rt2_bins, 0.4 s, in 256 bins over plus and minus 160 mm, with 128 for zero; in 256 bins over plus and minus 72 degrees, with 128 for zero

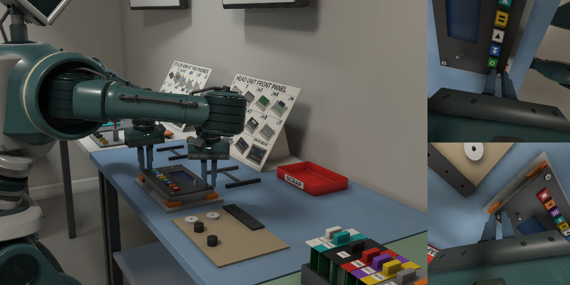R 430 -197 53, 0 0 -100, -75 66 0, 12. L 365 30 53, 0 0 -100, -98 19 0, 13. Base. Camera -311 -1129 507, 61 75 -27, 78 -63 0

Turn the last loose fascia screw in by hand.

0 128 128 128 128 128 124 255 128 128 128 128 128 124 255 128 128 128
